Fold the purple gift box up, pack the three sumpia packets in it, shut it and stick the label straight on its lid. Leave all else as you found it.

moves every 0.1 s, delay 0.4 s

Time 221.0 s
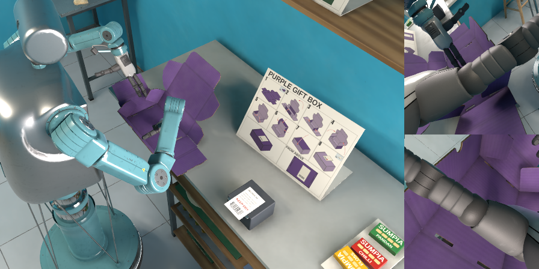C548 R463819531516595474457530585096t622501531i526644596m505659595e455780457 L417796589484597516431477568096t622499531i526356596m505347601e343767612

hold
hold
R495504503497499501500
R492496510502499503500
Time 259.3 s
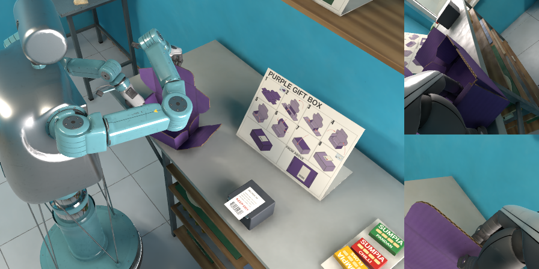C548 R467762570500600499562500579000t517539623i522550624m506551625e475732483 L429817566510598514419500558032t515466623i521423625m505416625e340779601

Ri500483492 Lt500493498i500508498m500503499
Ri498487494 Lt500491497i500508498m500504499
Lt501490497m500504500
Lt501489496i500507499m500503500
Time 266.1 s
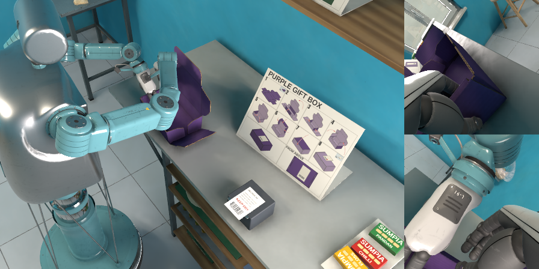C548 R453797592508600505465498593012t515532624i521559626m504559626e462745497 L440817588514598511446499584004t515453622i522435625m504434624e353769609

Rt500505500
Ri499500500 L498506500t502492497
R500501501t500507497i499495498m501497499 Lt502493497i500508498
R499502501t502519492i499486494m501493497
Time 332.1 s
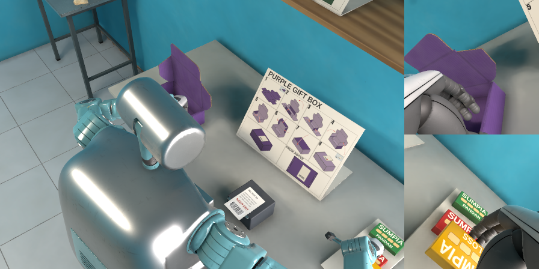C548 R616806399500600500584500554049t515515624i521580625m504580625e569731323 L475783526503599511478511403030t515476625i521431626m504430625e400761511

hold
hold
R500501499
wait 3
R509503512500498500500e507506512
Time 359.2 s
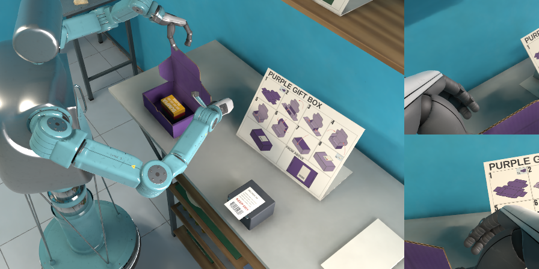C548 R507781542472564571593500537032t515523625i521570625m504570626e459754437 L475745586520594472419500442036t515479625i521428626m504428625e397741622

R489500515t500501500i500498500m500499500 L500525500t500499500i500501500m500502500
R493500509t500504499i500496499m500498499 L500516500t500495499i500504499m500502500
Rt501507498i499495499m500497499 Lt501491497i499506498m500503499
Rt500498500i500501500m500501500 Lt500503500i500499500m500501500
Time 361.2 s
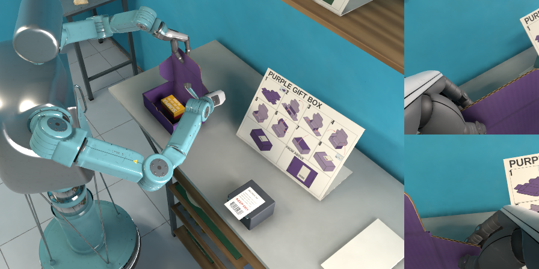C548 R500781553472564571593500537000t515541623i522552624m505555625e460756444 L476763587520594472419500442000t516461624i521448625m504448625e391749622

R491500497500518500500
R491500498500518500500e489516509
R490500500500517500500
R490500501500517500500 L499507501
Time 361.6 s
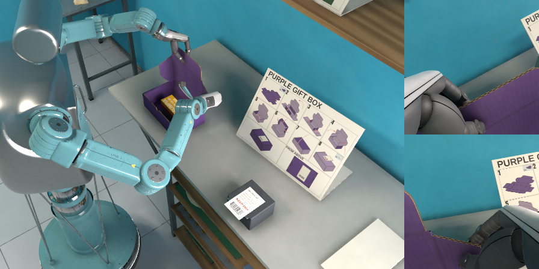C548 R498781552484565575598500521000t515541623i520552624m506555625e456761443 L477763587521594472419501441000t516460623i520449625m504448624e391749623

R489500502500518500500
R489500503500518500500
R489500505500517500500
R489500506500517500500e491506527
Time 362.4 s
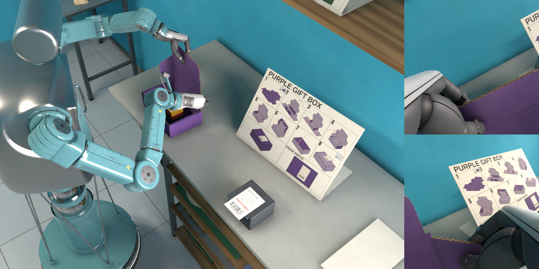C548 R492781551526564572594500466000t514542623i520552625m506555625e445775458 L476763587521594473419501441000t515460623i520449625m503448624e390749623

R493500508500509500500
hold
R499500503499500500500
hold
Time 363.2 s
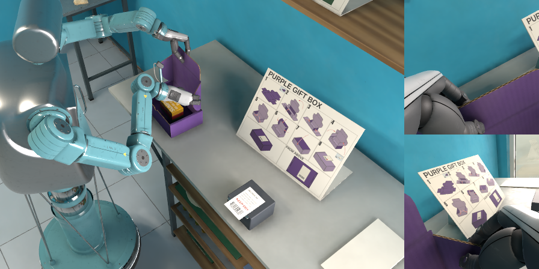C548 R487781553549564560578500437000t515542623i520552625m507554625e439775472 L476763587521594473419501441000t515460623i520449625m503448624e390749623

R490495508500491500500t499499500i496501500e510493494
R488497509500487500500t500498500i499501499m501502500e509496490
R489499510500486500500t500498500i500500499m501502500e506499490
R490501510500487501500t500494500i500502499m500505500e504500491
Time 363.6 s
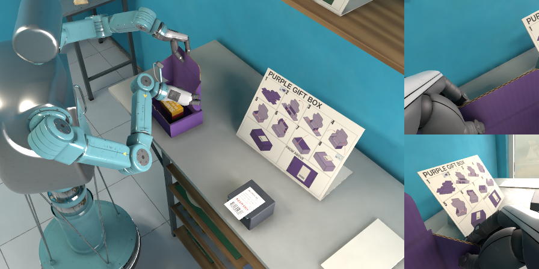C548 R487781553548564560578500437000t516541623i524553625m507555625e439775472 L476763587521594473419501441000t515460623i520449625m503448624e390749623

R491501511499486501500t500486500i500508498m499510500
R491501512499485500500t500483500i500509498m499510500
R493501512500485500500t501485499i500506497m498507499
R496500512500485500500t501495500
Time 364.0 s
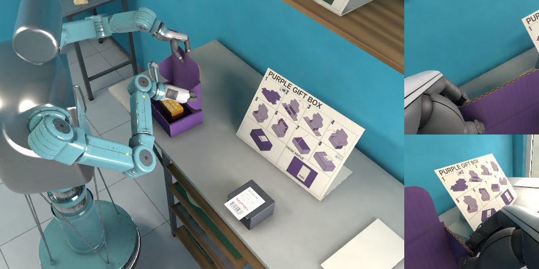C548 R482780556538564567587500451007t515538624i521561626m508558626e443773468 L476763587521594473419501441000t515460623i520449625m503448624e390749623

R499500512500486500500t500502501i501498499m498501500 Lt504469484
R502501513500487500500i501497500
R504501512500492500500i501497500m499500500
R505501512i501498501
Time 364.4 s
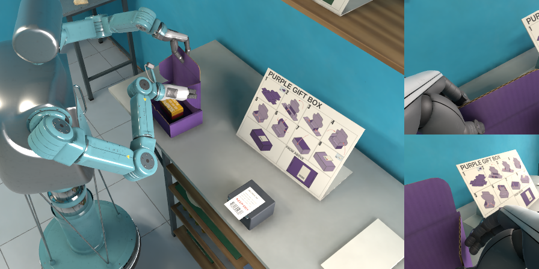C548 R479780560525564572594500467034t515522624i520574625m506569626e444773465 L476763587521594473419501441000t515460623i520449625m503448624e390749623

R506501512e503494509
R507501511i501500502
R506500508
R502501502
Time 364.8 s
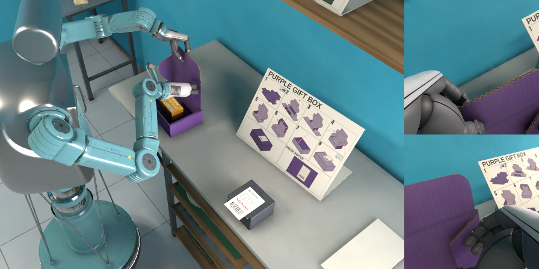C548 R478780566513564576599500484031t515524625i521570624m504570625e446771465 L476763587521594473419501441000t515460623i520449625m503448624e390749623

R496501492
R492501483i501502501
R495501476 L500507498
R501500475i500502500
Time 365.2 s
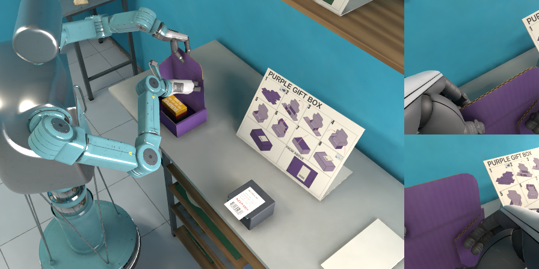C548 R480780569513564576599500483030t515524625i521568625m504569625e447770467 L476763587521594473419501441000t515460623i520448625m503448624e390749623

R508501475500498501500
R512501476500495500500i499501500
R510502476499490500500i499500500
R505502476499485500500i499499500
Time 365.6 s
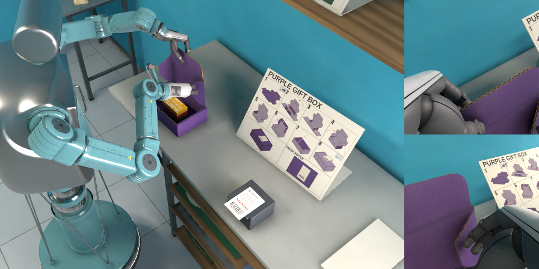C548 R478780562513564576599500484031t515524625i522569626m504569625e447772458 L476763587521594473419501441000t515460623i520448625m503449624e390749623

R506500476498483500500
R510498475497483500500
R515495475496484500500
R517495477496486500500
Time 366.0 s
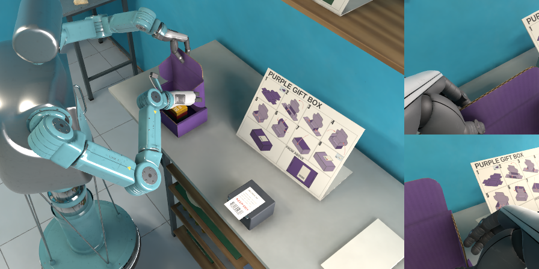C548 R481780552507564576600500491031t515524625i521571626m504569625e449771448 L476763587521594473419501441000t515460623i520448625m503449624e390749623

R512497485497491500500
hold
hold
Lt502469484
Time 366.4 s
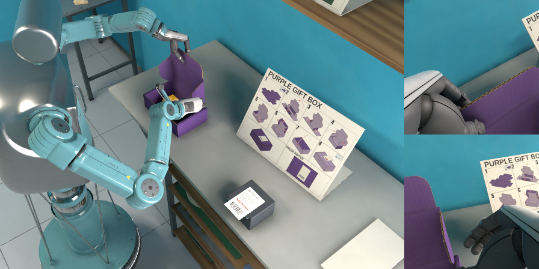C548 R484779542489568573599499516031t515524625i521570626m504569625e453764432 L476763587521594473419501441000t515460623i520448625m503449624e390749623

hold
hold
hold
R501501501
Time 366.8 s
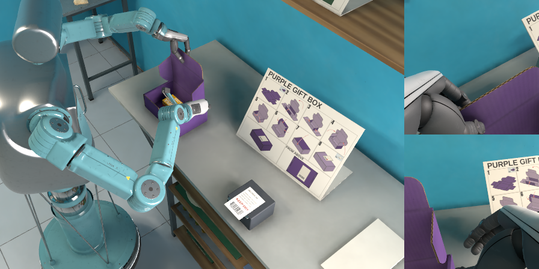C548 R487779538483569570597500524031t515524625i521570626m504569625e455759428 L476763587521594473419501441000t515460623i520448625m503449624e390749623

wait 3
R506482507496495499500i500501499m500501500 L499502499500497501500t501484494i500512495m501505498
R511463513491490497500 L498498500500493501500t501500500i500501500m500501500
R512454516490487496500i500501500e525457523 L499498501t500501500i499499500m500499500
R510455516490487496500 Lt500501499i499498499m500499499
R510455516490488496500 Lt500501499i500498499m500498499
R510459515490489496500 L498497502i500497500m500497500
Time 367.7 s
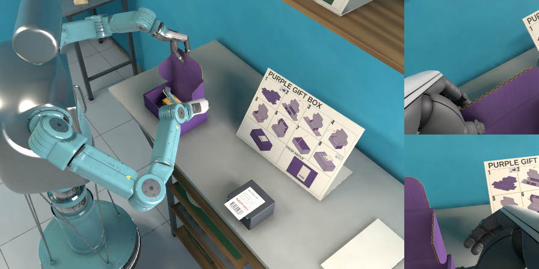C548 R488776539482571568597500526031t515524625i521569625m504570625e456757430 L476763587521594473420501440000t515461623i521448625m503448624e391749623

R506474509494492498500 L490487513t500508500i500490500m500489500
R502490503498497499500 L480476526t500513501i500485501m500485501
L472476533t500518501i501482501m501483501
L470481536t500519501i501481501m501482501
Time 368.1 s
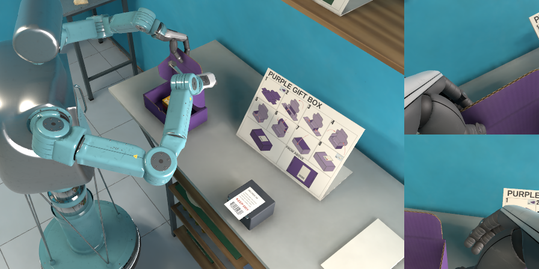C548 R492757545475581552590499544032t515524625i521571625m504570625e465740441 L476763587522594474423500436002t515463623i520446624m503446624e392749622

L470486538t500519500i500482500m501482500
R500501500 L472488538500501501500t500519500i500482500m500482500
L478492534501504502500t500518500i500482500m500482500
L486497529503508502500t500517499i500484500m500482500
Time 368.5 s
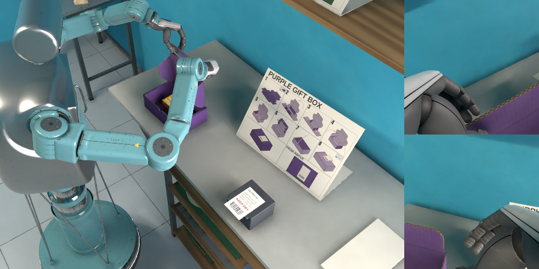C548 R494750547474585546587500550032t515524625i521571625m504570625e467734446 L468755596522594474423501436029t515475624i521432625m503431625e384745628

L494502525505512502500t500513498i500489499m500485499
L499505523506515503500i500493498
L501508521506516503500i500496499m500496500
R500499503499499500500 L502508520506517503500
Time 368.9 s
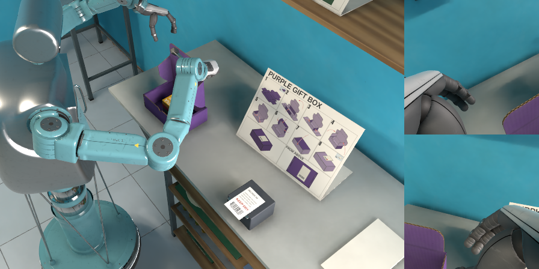C548 R494750547474585546587500550032t515524625i521571625m504570625e467734446 L456750612521594474421500438076t515499625i521408626m504408626e367739635

R497493519497497498500 L503508519506517503500
R494486537494494496500 L504509516505517502500
R491483546492492494500 L504512511505517501500
R490484546492492494500 L505513506505517500500
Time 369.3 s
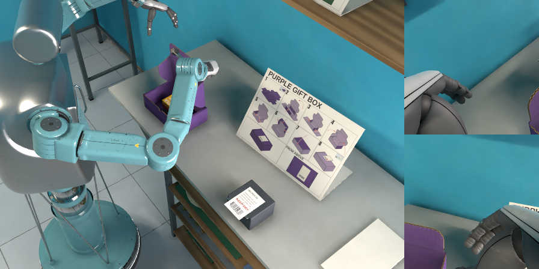C548 R494751547474585546587500550032t515524625i521571625m504570625e467734446 L455751622512597478410501456096t515512623i521395624m504394625e362737636

R489487543493493495500 L506514501504517500500
R487492540494494496500e486478545 L506515499504517500500
R480502535496496497500e488484533 L506515500504517500500
R477509528498498498500e491491520 L506515500504517500500e510504497
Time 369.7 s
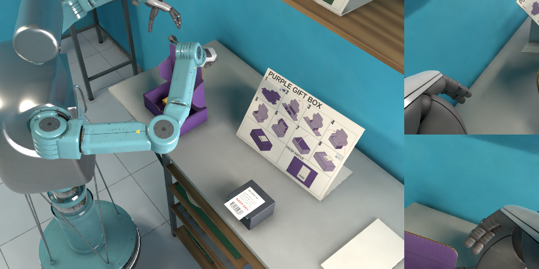C548 R491746560475589537583500556032t515524625i521571625m504570625e467727460 L456756629504599483402500480096t515512623i521394624m504393625e364738635

R485509515e496496509 L507515499503517500500e510503497
R494503505 L507514498503518499500
L508516495502517500500
L509518492500517501500
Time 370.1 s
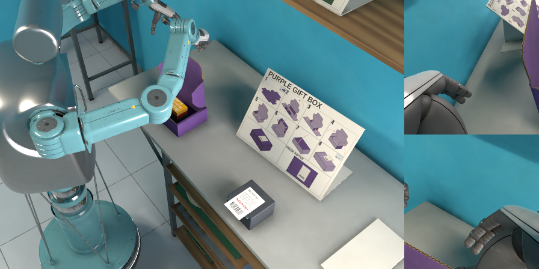C548 R485743577477594527577500564032t515524625i521571625m504570625e461719479 L458762629500599489400501505096t515512623i521394624m504393625e367740634

L510520487497516501500
L511522483494516501500
L511523480493516502500
L512523479493515503500
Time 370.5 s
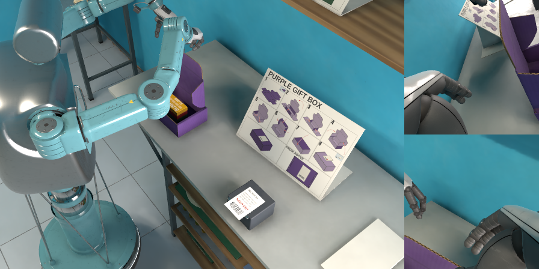C548 R481745581478594526577500564032t515524625i521571625m504570625e460717482 L461768629498600493405500531096t515512623i521394624m504393625e373742633

L512523479493515503500
L512523479493515502500
L512524478494514502500
L513527477495512502500
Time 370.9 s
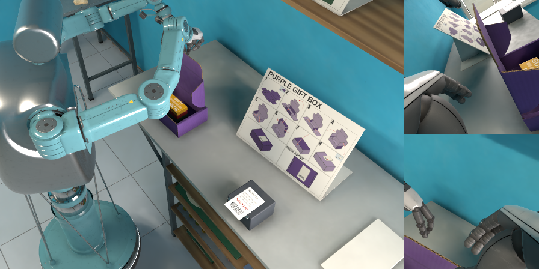C548 R481745581478594526577500564032t515524625i521571625m504570625e460717482 L465778622494599486415502553096t515512623i521394624m504393625e382746628

L514531475497508501500
L515534473
L515537471500501500500
L514535473
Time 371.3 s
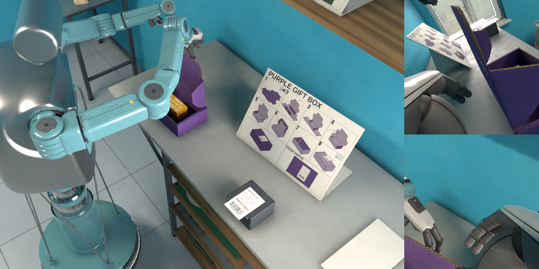C548 R481745581478594526577500564032t515524625i521571625m504570625e460717482 L471789611485596478430506571096t515512623i521394624m504393625e399749617

L509522483
L503508494
hold
R500500500
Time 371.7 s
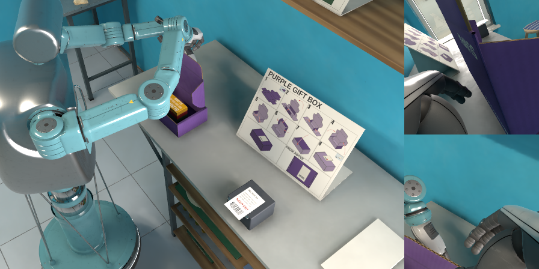C548 R481745581478594526577500564032t515524625i521571625m504570625e460717482 L477802601483596476434507575096t515512623i521394624m504393625e405752610

hold
hold
hold
hold
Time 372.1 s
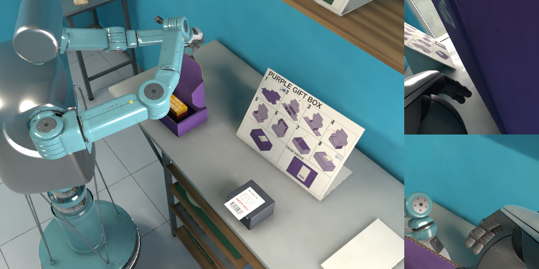C548 R481745581478594526577500564032t515524625i521571625m504570625e460717482 L479808596484596477434507575096t515512623i521394624m504393625e407754606

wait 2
R500507500t500505500i500496500m500497500e501500498 L498503499500499500500
R500514500t500506500i500495500m500495500e502498496 L496506497500497500500
R500517500i500495500e502498496 L495506496500498500500
R500516500i500496500m500495500e501499497 L495504497500500500500
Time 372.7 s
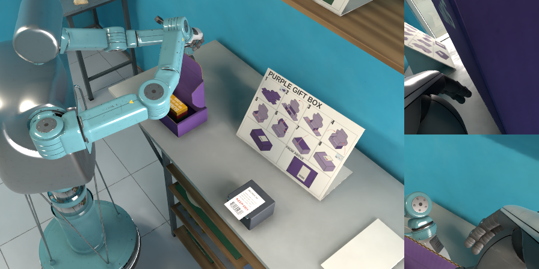C548 R481745580478594526577500564032t515524625i521571625m504570625e460718482 L479808596484596477434507575096t515512623i521394624m504393625e407754606

R499517500t501509498i500495499m500498500e501503498 L497502498
R499517500t500501500i500498500
R500511500m500499500
hold
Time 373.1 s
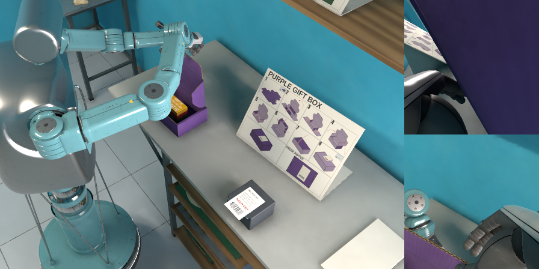C548 R481751580478594526577500564021t515529625i521565625m504566625e461717480 L477810595484596476432507573096t515512623i521394624m504393625e404757608

hold
hold
hold
hold
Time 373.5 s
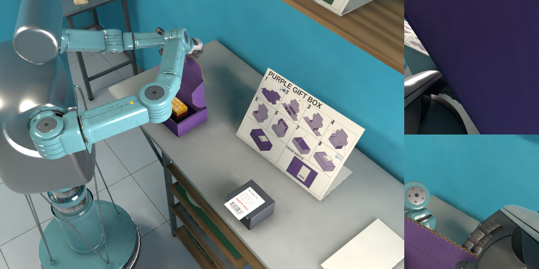C548 R481756580478594526577500564017t515531625i521563625m504563625e461719480 L477810595484596476433507574096t515512623i521394624m504393625e403757608

hold
R499499500
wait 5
R501500501t500506500i500495500m500495500
R502500502
R502500502t500506500i500494500m500495500
R502500502t500506500i500494500m500495500
R502500502t500506500i500494500m500495500
R503500502t500506500i500494500m500495500
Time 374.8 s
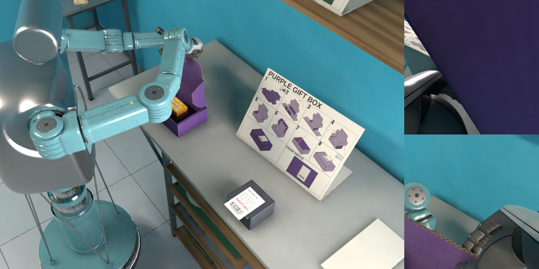C548 R481756581478594526577500564015t515532625i521562626m504562625e461719480 L477810595484596476433507574096t515512623i521394624m504393625e403757608

R503500502t500503499i500498499m500497500
R502501501501499498500t501518493i499489495m500496497
R500501500504500494500t504532484i498480489m500491494
R499501498508500489500t506542475i498475485m501489493
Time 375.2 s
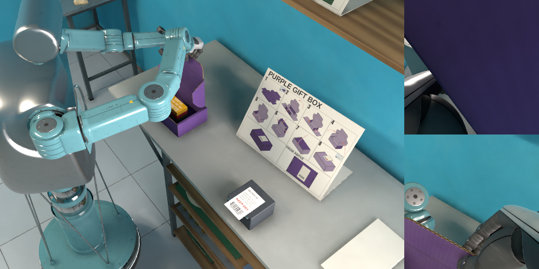C548 R482756581478594526577500564001t515539625i521555626m504555625e460719481 L477810595484596476433507574096t515512623i521394624m504393625e403757608

R498502497511500487500
R497501497512500486500t505540477i496473485m501488494
R496502497511500486500i497471484m499487493
R495503497511499487500t504538478
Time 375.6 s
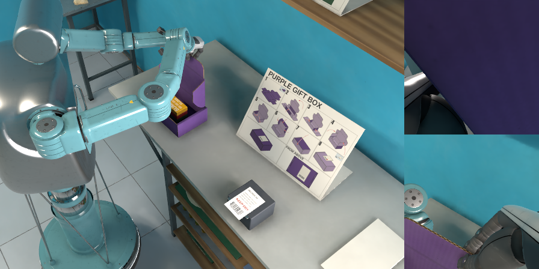C548 R482756582481594529577496564000t515540625i521552626m504553624e461719480 L477810595484596476433507574096t515512623i521394624m504393625e403757608

R495504497511499487500e503519485
R496505496511500487500e501523487
R496507496511500487500e499529488
R496508497511500486500e496533490
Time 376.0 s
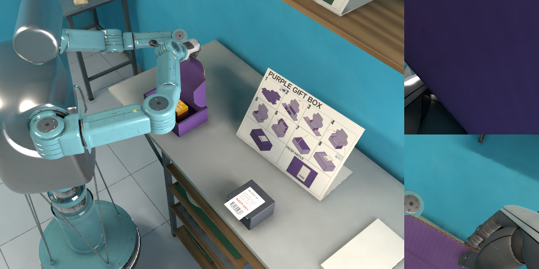C548 R482756581500590544573470561000t516543624i521554626m505554625e464724472 L477810595484596476433507574096t515512623i521394624m504393625e403757608

R496510497511501486500e493537491 Li501500500
R497512497511501486500e491537492
R497514498511500487500
R498515498511500487500t504537479i498469483m504486493
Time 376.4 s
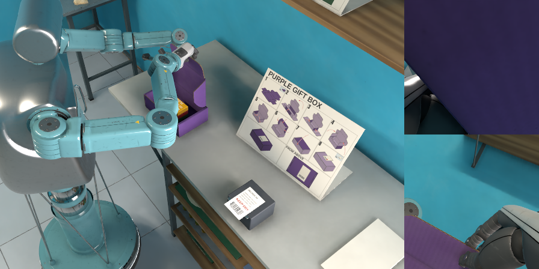C548 R480757580516580558565447555000t516543624i521555626m501553625e465733465 L477810595484596476433507574096t515512623i521394624m504393625e403757608

R498517498511501486500
R499519499511501486500 Lt501500500
R500520500510501487500e480534500 Li502500500
R501521500510501487500t504536479m504485491e481528503
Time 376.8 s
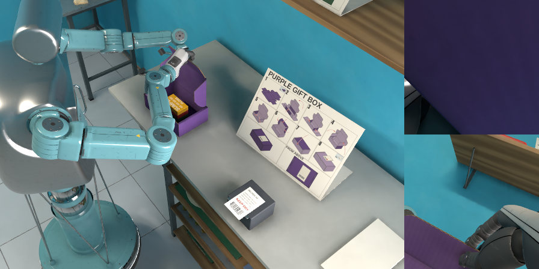C548 R479758579530564571552427544000t516543624i521555626m501554625e462747461 L477810595484596476433507573096t515512623i521394624m504393625e403757608

R503521501510501487500e482523507
R504521503510501487500e485516512 Lt502500500
R505520505510500487500t503536479m498486493
R506518505509500488500 Lt501499500
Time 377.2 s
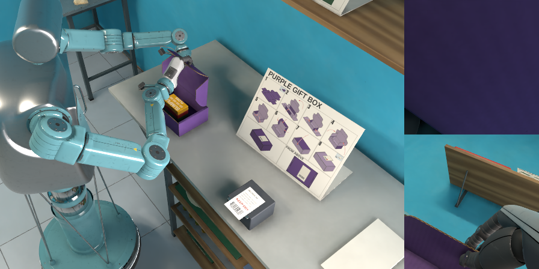C548 R478763578542541581534410528000t515544624i521555626m501554625e453765460 L477810595484596476432507573096t515512622i521394624m504393625e403757608

R504512504506500492500
Lt501497500
Lt501496501
hold
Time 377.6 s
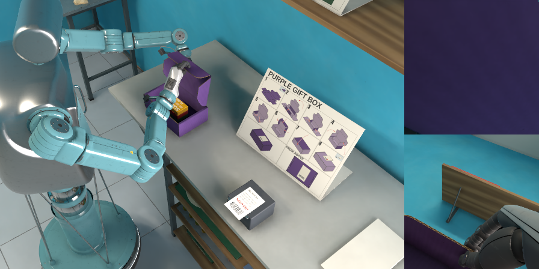C548 R479768579548521585517403514000t516543624i521554626m509555625e449769464 L477810595484596476433507573096t516512623i522394624m504393625e403757608

Li500501500
Li500502500
Rt505537479m496485492 Li500502500
Lt500499500i500503501
Li500504501
